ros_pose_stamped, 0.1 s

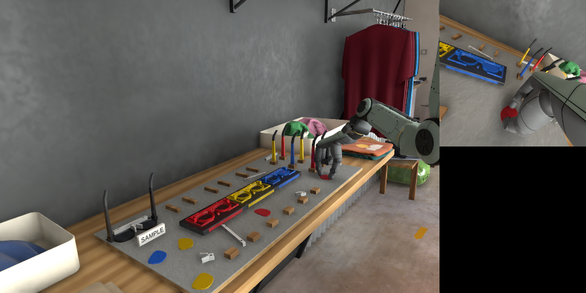R 525 -105 32, 0 14 -99, 100 7 1, 13, tips 20 33 150, 21 78 151, 8 53 89, -13 49 80. Base. Camera -265 715 436, 86 -44 -26, -47 -88 -5
pose: {position: {x: 0.5252, y: -0.1046, z: 0.0320}, orientation: {x: -0.678, y: -0.731, z: -0.052, w: 0.050}}
gripper: {position: 0.0133}
thumb: {thumb_x: 0.0197, thumb_y: 0.0332, thumb_z: 0.1496}
index: {index_x: 0.0207, index_y: 0.0784, index_z: 0.1510}
middle: {middle_x: 0.0082, middle_y: 0.0528, middle_z: 0.0893}
ring: {ring_x: -0.0133, ring_y: 0.0487, ring_z: 0.0801}
base: {forward: 0.0000, left: 0.0000, turn_left: 0.000}

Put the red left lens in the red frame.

pose: {position: {x: 0.5244, y: -0.1042, z: 0.0294}, orientation: {x: -0.678, y: -0.731, z: -0.051, w: 0.052}}
gripper: {position: 0.0000}
thumb: {thumb_x: 0.0197, thumb_y: 0.0402, thumb_z: 0.1476}
index: {index_x: 0.0217, index_y: 0.0704, index_z: 0.1490}
middle: {middle_x: 0.0082, middle_y: 0.0528, middle_z: 0.0852}
ring: {ring_x: -0.0133, ring_y: 0.0487, ring_z: 0.0762}
base: {forward: 0.0002, left: 0.0000, turn_left: 0.000}
